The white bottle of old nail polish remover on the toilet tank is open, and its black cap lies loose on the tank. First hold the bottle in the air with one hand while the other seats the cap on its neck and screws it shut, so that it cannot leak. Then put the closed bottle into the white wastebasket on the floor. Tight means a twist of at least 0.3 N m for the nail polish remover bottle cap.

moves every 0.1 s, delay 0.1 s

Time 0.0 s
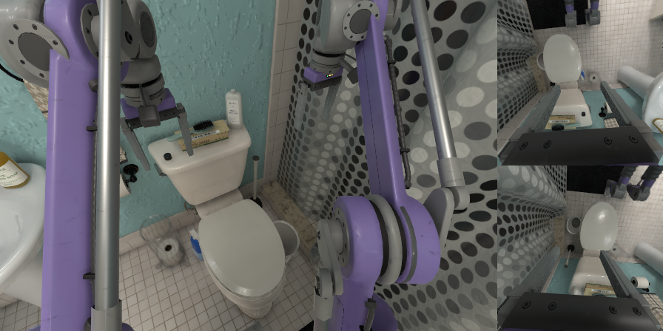C547 R543589373500600500412500452080e540562280 L459585334500600500412500452080e462568247

hold
R498502503501500500500 L501503500500499499500
R496506507502500501500 L502507500499498498500
R491513514505500503500 L503514499499495495500
R486520523508500504500 L505524499498492492500
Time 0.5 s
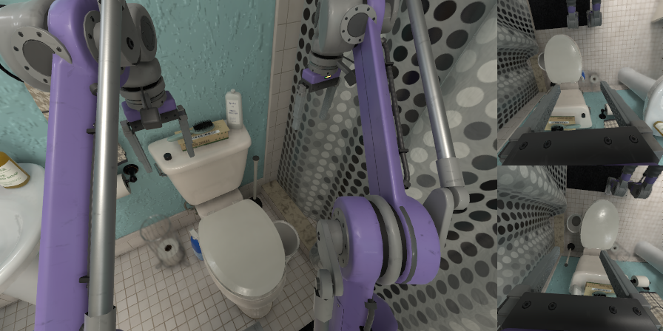C547 R542591375499600502412500452080e540562280 L460587334502600499413502450080e461567246

R480526531510501505500 L506531498497490489500
R477530538512501506500 L507535499497488487500
R476532542514500507500 L507537501497487487500
R475531542514500507500 L508536502496486487500
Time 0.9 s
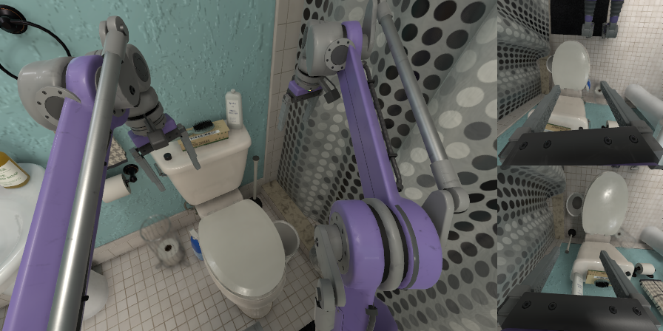C547 R533603390491598518412501453080e539562278 L463601333519598497424513437080e459562237

R475529542515501507500 L508534504496486486500
R474529544515501508500 L507533506497487486500
R474527544516501508500 L506531507497487486500
R474526544516500508500 L506530509496487487500
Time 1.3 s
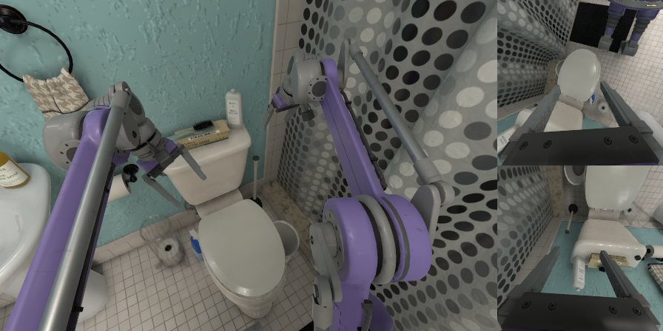C547 R522616408481590539411501454080e538563280 L466616335539592498442523422080e457561234

R473524544517500508500 L504529510496486487500
R473523545517501509500 L503528512497486486500
R474521543517501509500 L502527513497487486500
R475519542517501509500 L500526514497487487500
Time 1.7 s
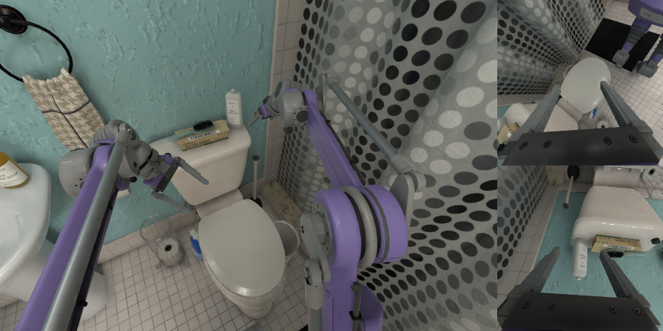C547 R511626427471575559411501455080e536566286 L468628340557582504465529411080e455562236

R475517541518501509500 L499525516497487487500
R476516539518500509500 L497524517497487487500
R478514537517500508500 L495523518496487486500
R479513534517501508500 L494523519496486486500
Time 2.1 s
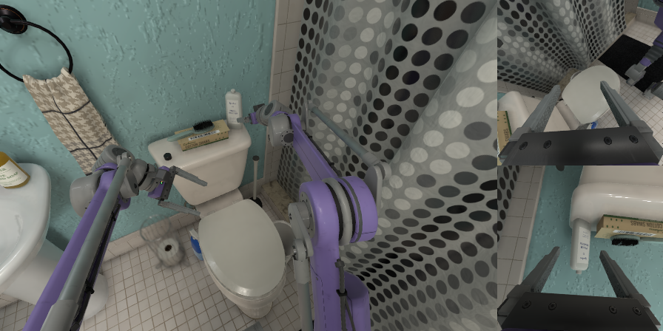C547 R500634445463553576410500456080e534573296 L467639347571569512489529405080e452566242

R481514530515501507500 L492523520497486487500
R485515526511501506500 L491522521497487487500
R488514521507500504500 L488521522497487487500
R492513515504500502500 L486521522497486487500
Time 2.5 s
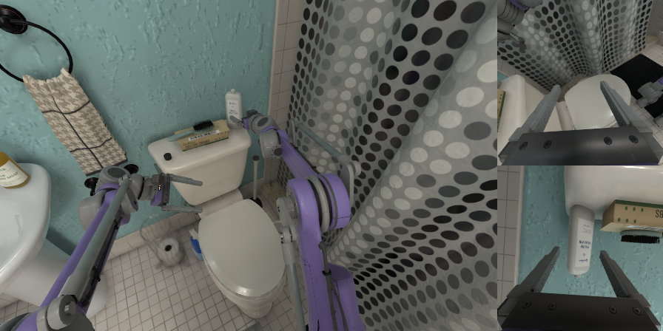C547 R493640457460533585410500457080e531583306 L464649356580555524513523404080e447572250

R496509509 L484521522497486486500
R498504503 L482521523496487486500
L479522524496487487500
R500500500 L478522524497487487500
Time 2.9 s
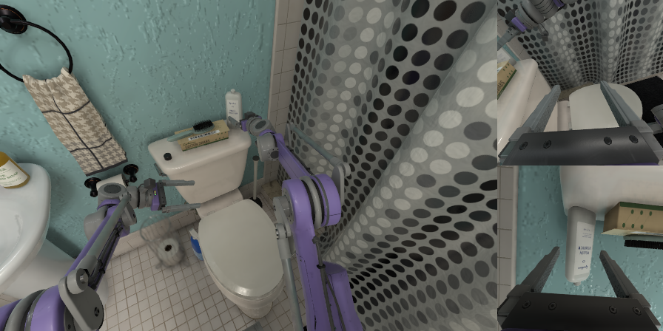C547 R491643461459531586410500457080e530589310 L456658366583540539537513408080e441582258

L479519521497488488500
L482516518497489490500
L487512513498492493500
L492507508500496496500
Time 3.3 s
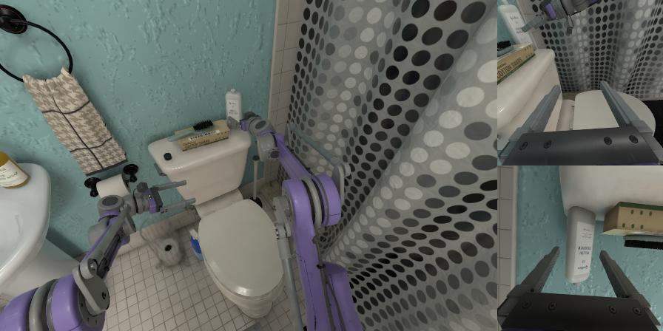C547 R491643461459531586410500457080e530589310 L448666374581528551553501415080e435593265

L496503503500498499500
L499501501
hold
hold
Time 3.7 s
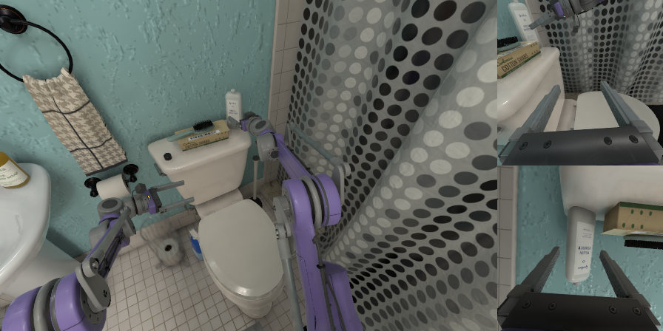C547 R491643461459531586410500457080e530589310 L446667375580526553555500417080e434595266

R499500501
R498501503
R496502507
R493504514
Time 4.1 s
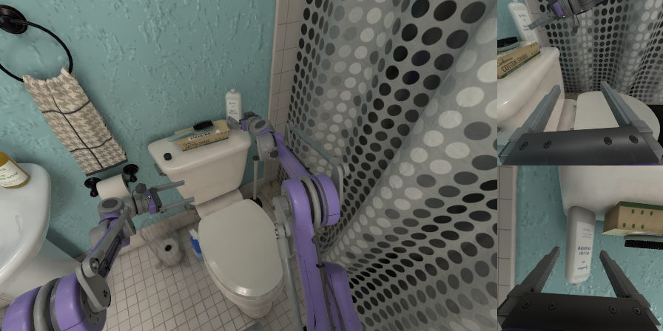C547 R490643462459531586410500457080e530589311 L446667376580526553555500417080e434595266

R491506520
R489508523
R488508525
R488508523
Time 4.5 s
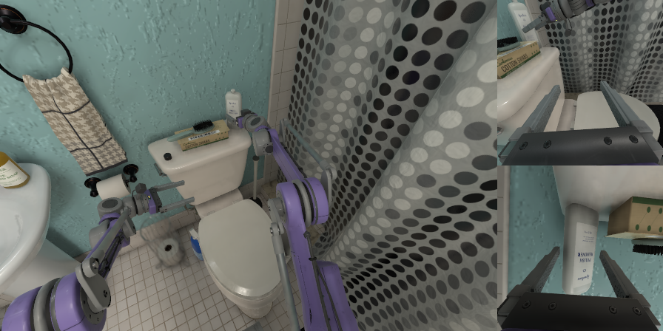C547 R486646470459531586410500457080e529598316 L446667375580526553555500417080e434595266

R491507518
R494504512
R497502506
R499501502
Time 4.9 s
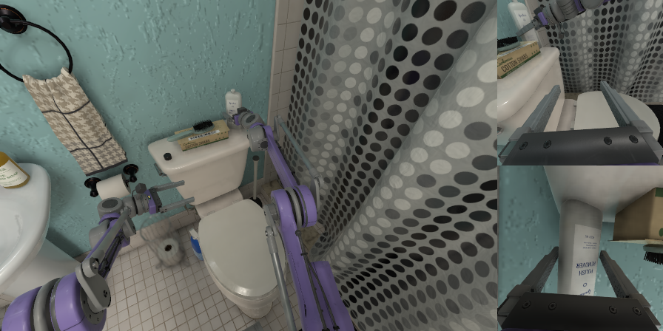C547 R483648477459531586410500457080e527613322 L446667375580526553555500417080e434595266

hold
hold
R500500500500500500460
R500500500500500500460
R500500500500500500460
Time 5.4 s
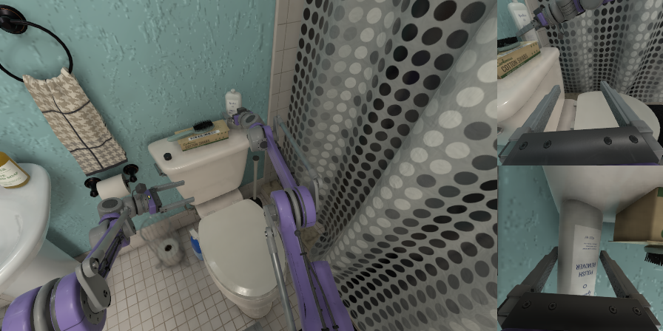C547 R482648478459531586410500457078e527614323 L446667375580526553555500417080e434595266

R500500500500500500490
R500500500500500500490
R500500500500500500490
R500500500500500500490
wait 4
R500496500
R500492499
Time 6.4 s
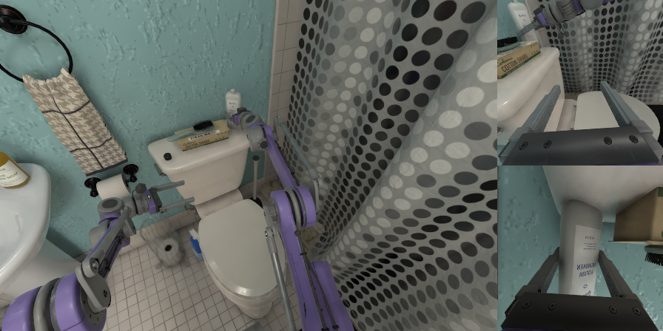C547 R483648478459531586410500457068e527614323 L446667375580526553555500417080e434595266

R503487494500499500500
R507484487500497500500
R513484476500495500500
R518487465500492500500
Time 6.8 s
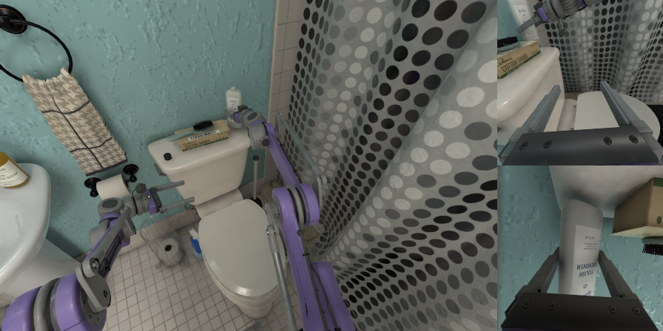C547 R484644475458531585410500456068e528608320 L446667375580526553555500417080e434595266

R522491456500490500500
R524494452500490500500
R524496451500490500500
R522498451500489500500
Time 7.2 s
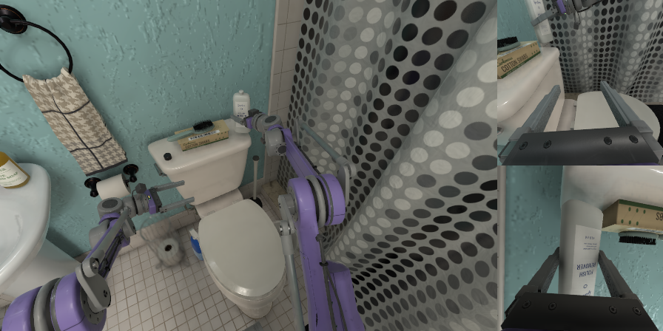C547 R493640457447531579417500445068e534588310 L446667375581526553555500417080e434595266

R513503453500489500500
R503508455500489500500
R488516458499489500500
R476522461499489500500
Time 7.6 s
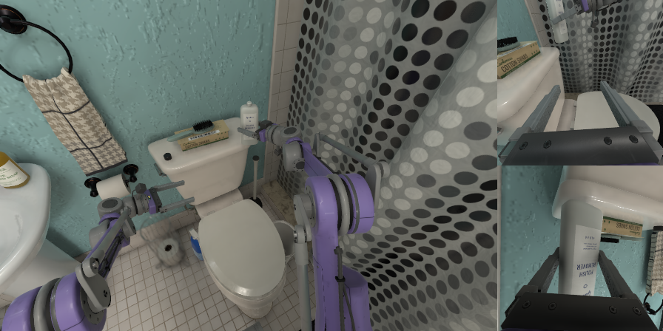C547 R499642437436531570426500432068e538577301 L446667375581526553555500417080e434595266

R468527463500489500500
R466528464500489500500
R465528464500489500500
R466528464499490500500
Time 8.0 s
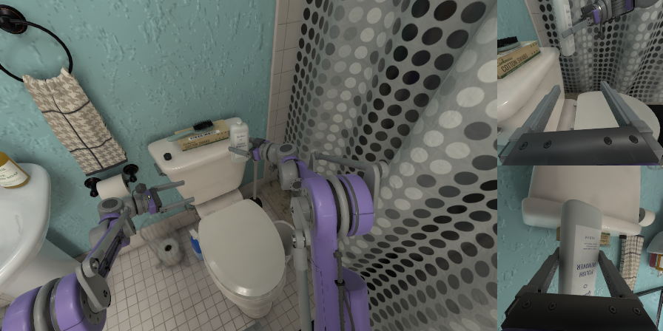C547 R487652421425530559438500422068e536576300 L446667375580526553555500417080e434595266

R466529463499490500500
R466528463500489499500
R466528464500489499500
R466528464500490500500
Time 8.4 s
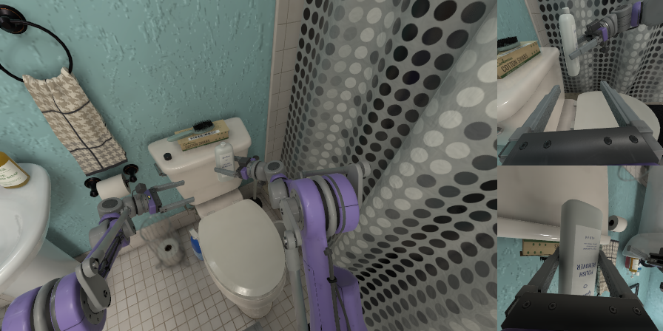C547 R472665405417531547451500413068e531579302 L446667375580526553555500417080e434595266

R467526464500490500500
R467524465500491500500
R467519469500493500500
R467512472500495500500
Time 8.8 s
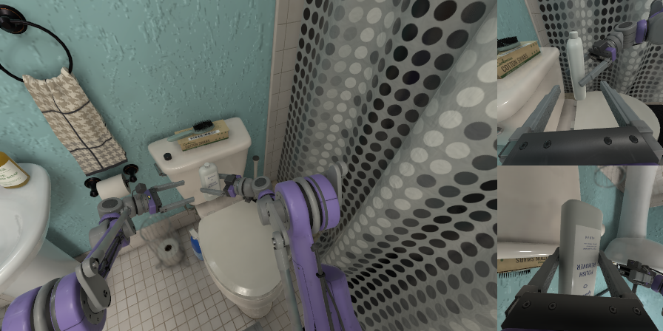C547 R457677390411531535464500407068e526584305 L446667375580526553555500417080e434595266

R468506475
R469501477
R473499481
R478499485
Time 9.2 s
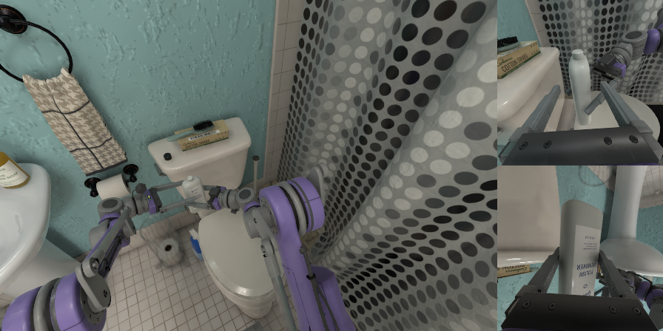C547 R443680379410531531468500405068e519585304 L446667375580526553555500417080e434595266

R486499491
R493499495500499500500
hold
R499499499
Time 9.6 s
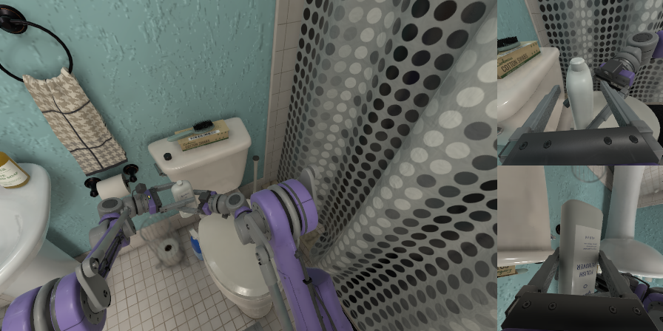C547 R436680374410531530468500405068e516585302 L446667375580526553555500417080e434595266

R500499500
hold
L500500500500500500460
L500500500500500500460
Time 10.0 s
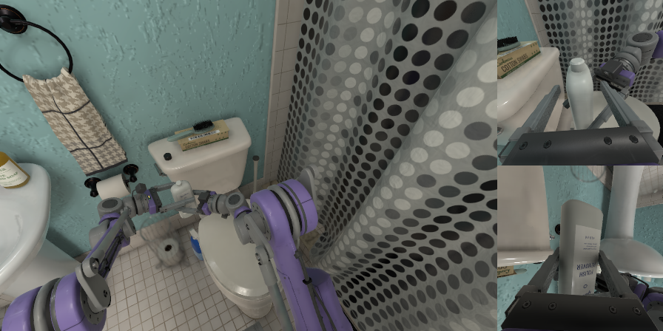C547 R436680374410531530468500405068e516585302 L446667375580526553555500417080e434595266

L500500500500500500460
L500500499500500500460
L500500499500500500460
L500500500500500500460
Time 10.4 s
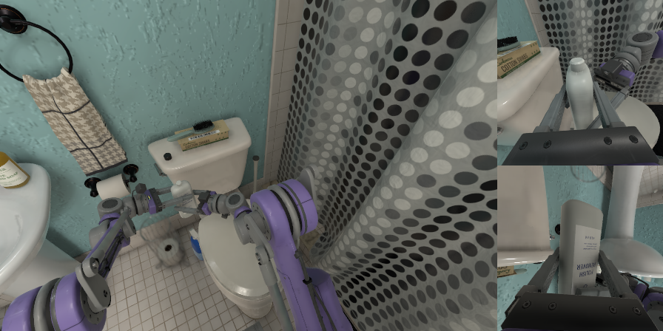C547 R436680374410531530468500405068e516585302 L446667375580526553555500417039e434595266

L500500500500500500490
L500500500500500500490
L500499500500500500490
hold
hold
L500500500
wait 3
R500500499500500500512
hold
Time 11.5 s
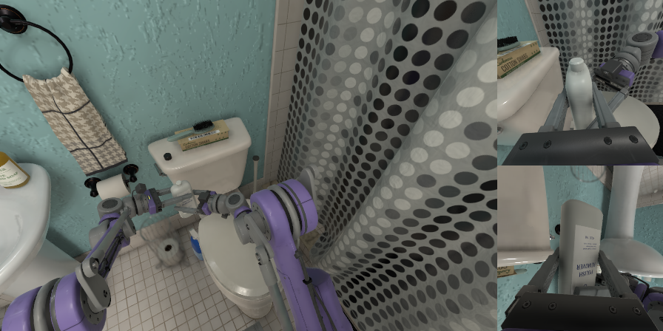C547 R436680374410531530468500405068e516585302 L446667375580526553555500417038e434595266

hold
hold
R503499500
R507498498
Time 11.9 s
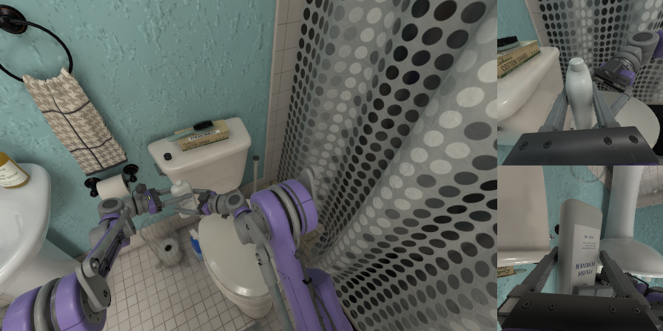C547 R436680374410531530468500405080e516585302 L446667375580526553555500417038e434595266

R515495495
R524491492501500499500
R532488490502498497500
R537486489505496495500
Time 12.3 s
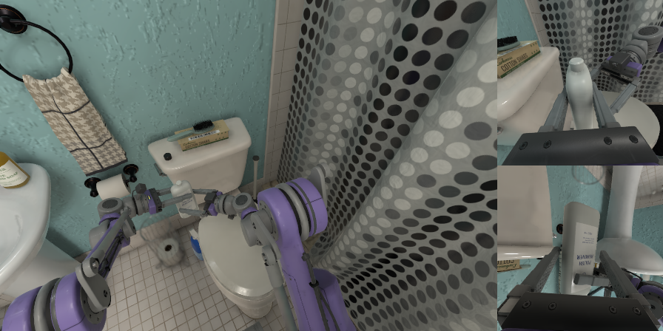C547 R444678371410532530469502405080e519581300 L446667375581526553555500417038e434595266

R534486491507494493500
R524487493509493491500
R513488496511491489500
R503489498512490488500
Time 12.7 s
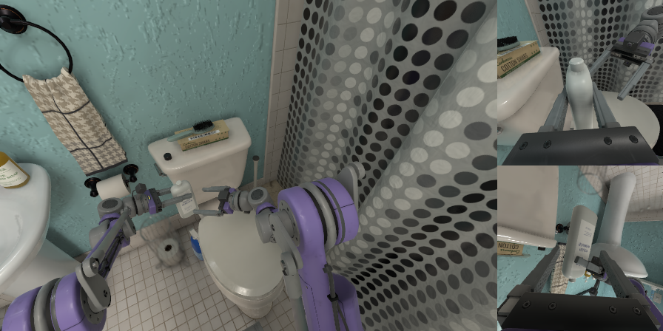C547 R457672368412539526479516404080e526573294 L446667375580526553555500417038e434595266

R498489501512490488468
R497489502512490488500
R497490503511490488500
R498490504511490489500
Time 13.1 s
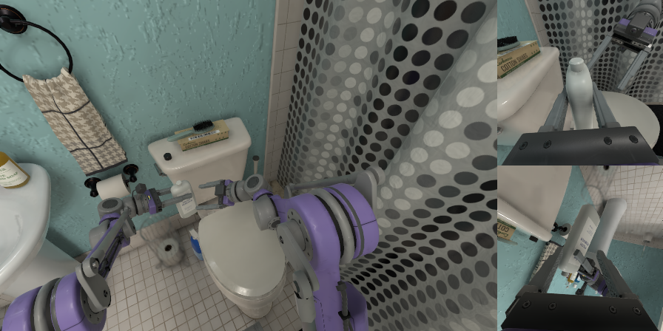C547 R456667368416551521498535406060e528568287 L446667375580526553555500417038e434595266

R499489505512490489500
R501489506512490488500
R501489507512491488500
R502488508512491489500
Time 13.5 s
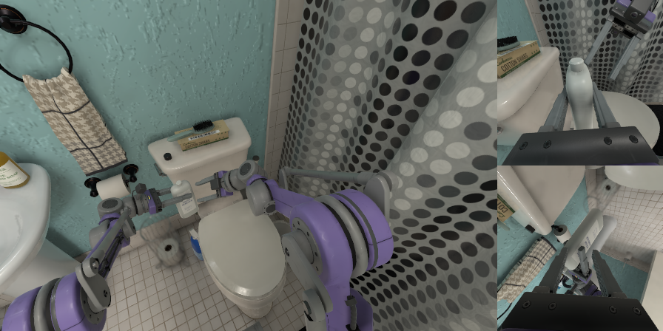C547 R456662371423562518520549415048e529565282 L446667375580526553555500417038e434595266

R502487510511490489500
R503487511511490488500
R503486512512490488500
R504485512512490488500
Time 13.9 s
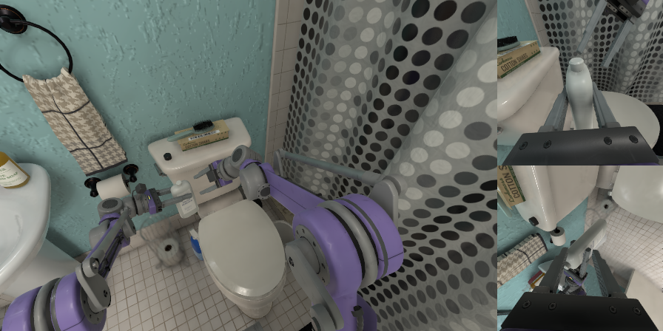C547 R457657375432571519541557429048e529563279 L446667375580526553555500417038e434595266

R504485513512490488500
R502486515512491489500
R497488517511491489500
R490492518511490488500
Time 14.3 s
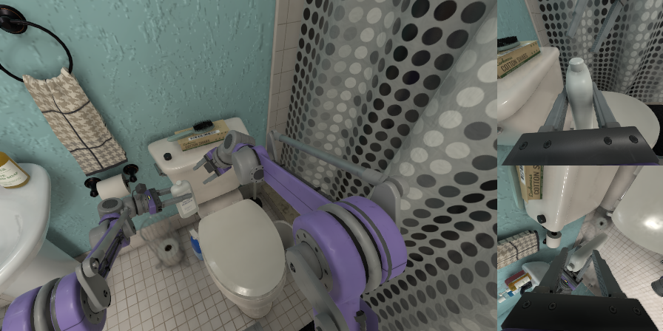C547 R458651381443579523560559447048e529562277 L446667375580526553555500417038e434595266

R483497519512490488500
R477500520512490488500
R474501521512490488500
R472502521512490489500
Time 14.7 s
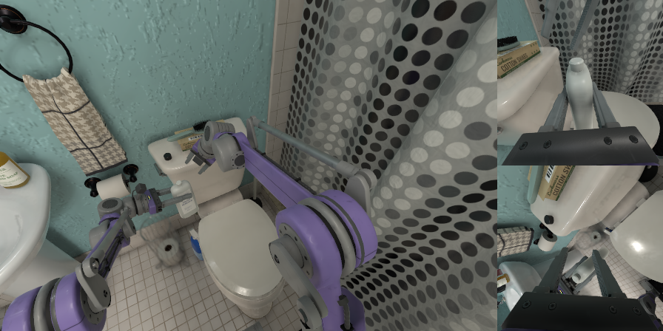C547 R450649390454584529578554467048e525566282 L446667375580526553555500417038e434595266

R472503521512490489500
R472502521512491488500
R472502521512491488500
R471502521512490489500
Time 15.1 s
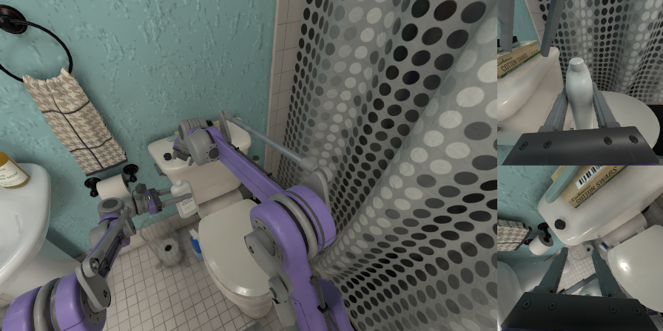C547 R438650399464585537590543488048e517573289 L446667375580526553555500417038e434595266

R471502521512490489500
R470502521512490488500
R471503520512490488500
R473504519512490489500
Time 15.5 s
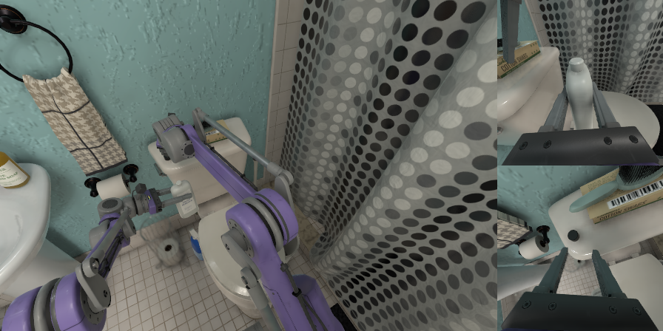C547 R425651408473584547596526509048e507584296 L446667375580526553555500417038e434595266

R479505516512490489500
R485507511511490489500
R492508507510492491500
R497507503508494493500
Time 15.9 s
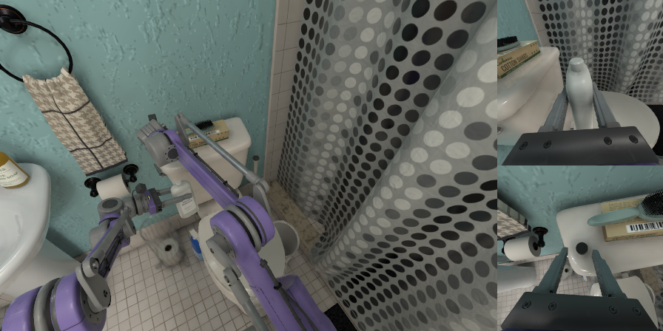C547 R417654414478579557596507526048e499595300 L446667375580526553555500417038e434595266

R500505501505496495500
hold
R501501500
R500501500500500500500
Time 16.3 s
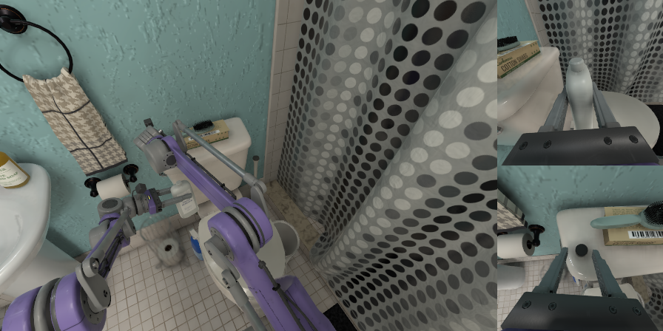C547 R417656415480577561595500531048e498596299 L446667375580526553555500417038e434595266

R500500500
hold
hold
R501503501
R501506502
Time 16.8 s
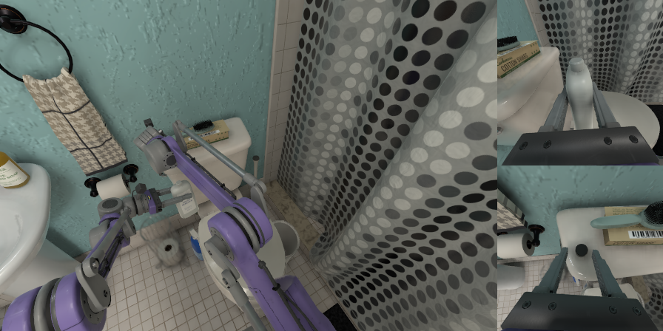C547 R417656415480577561595500531048e498596299 L446667375580526553555500417038e434595266

R501511505
R500515507
R499517508
R498516507
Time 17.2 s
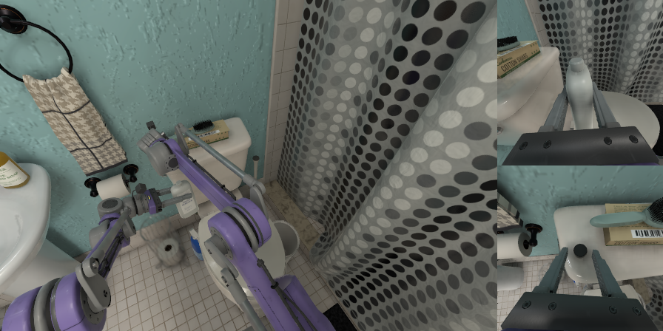C547 R417661417480577561595500531048e497598301 L446667375580526553555500417038e434595266

R499512506
R499507504
hold
R500501500
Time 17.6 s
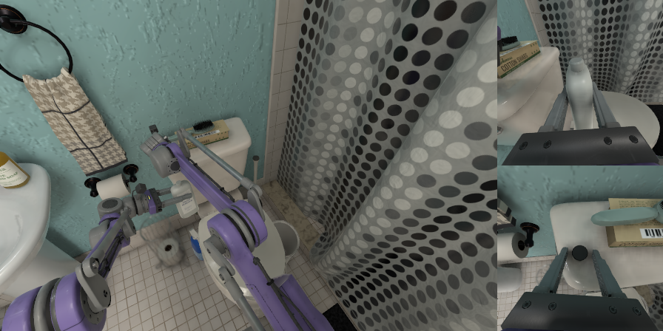C547 R416666419480577561595500531048e496603303 L446667375580526553555500417038e434595266

R500500500500500500460
R500500500500500500460
R500500500500500500460
R500500500500500500460
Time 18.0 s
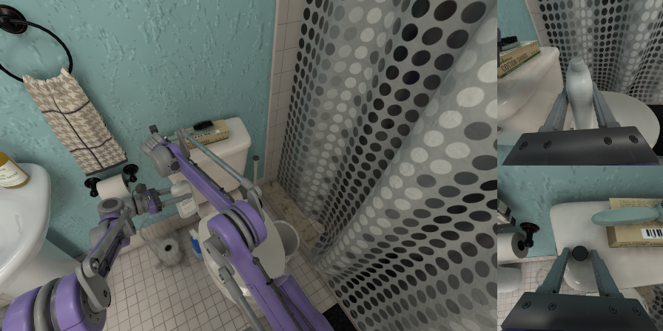C547 R416666420480577561595500531036e496604303 L446667375580526553555500417038e434595266

R500499500500500500470
hold
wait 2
R500496499
R500491499
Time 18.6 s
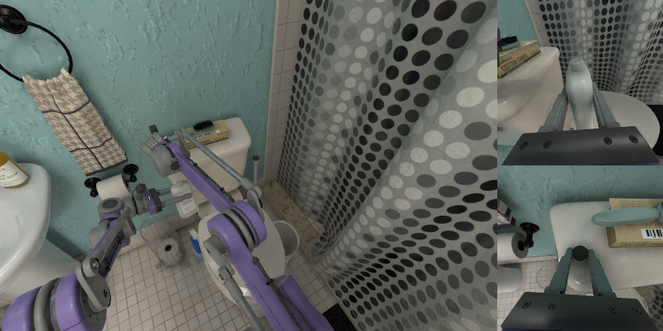C547 R416666420480577561595500531030e496604303 L446667375580526553555500417038e434595266

R501481499
R502472497
R506467489
R510467479
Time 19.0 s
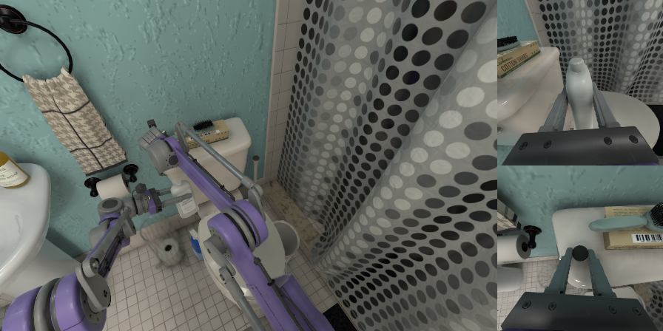C547 R417659419480577561595500531030e496601302 L446667375580526553555500417038e434595266

R516473468
R520479459
R523483455500501500500
R524486454
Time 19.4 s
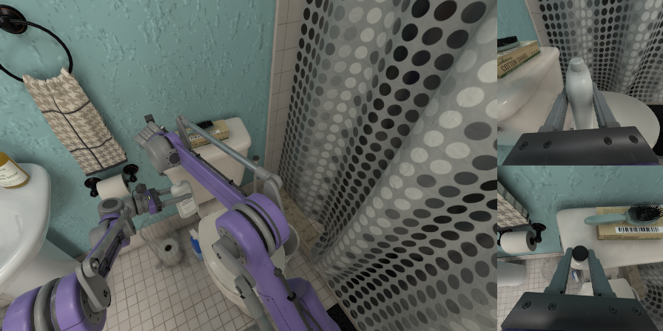C547 R423647406480576561595500531030e505582292 L446667375581526553555500417038e434595266

R523490456
R521494460
R519499464
R516503467
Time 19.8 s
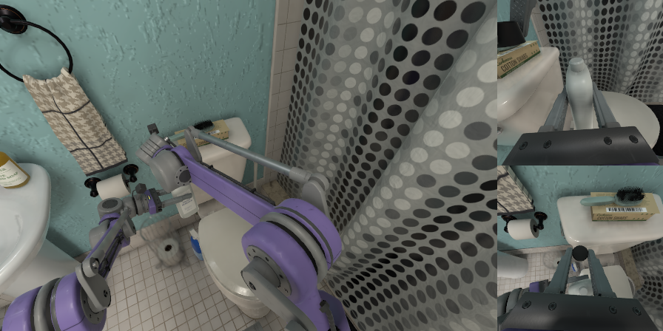C547 R433642388480576562595500530030e516567278 L446667375581526553555500417038e434595266

R514504472
R512505477
R508504484
R504502491
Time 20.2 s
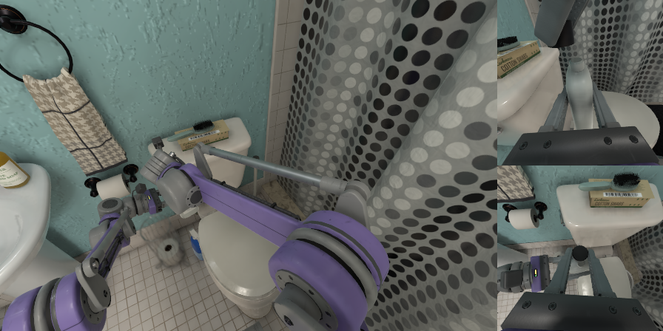C547 R439644375480576561595500530030e523561270 L446667375580526553555500417038e434595266

R502501496
hold
hold
hold
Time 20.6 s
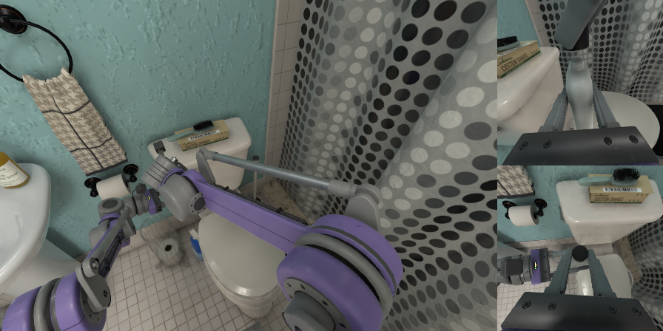C547 R441644373480577561595500530030e524560269 L446667375580526553555500417038e434595266

R500501500
R500502501
R500505501
R501507501
R501509501
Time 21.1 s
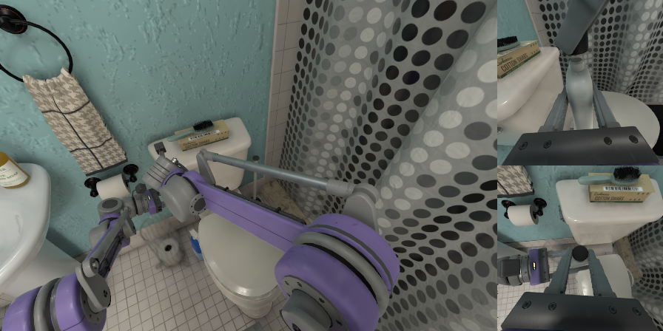C547 R441646373480577561595500530030e524560269 L446667375580526553555500417038e434595266

R501511501
R500511500
R500509500
R500506500
